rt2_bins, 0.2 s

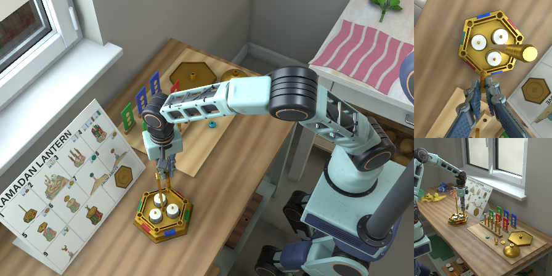R 500 230 143, 0 0 -100, 65 76 0, 10. Base. Camera 70 757 1242, 29 -51 -81, -87 -50 1

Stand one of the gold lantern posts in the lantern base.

0 128 128 128 128 128 128 208 128 128 128
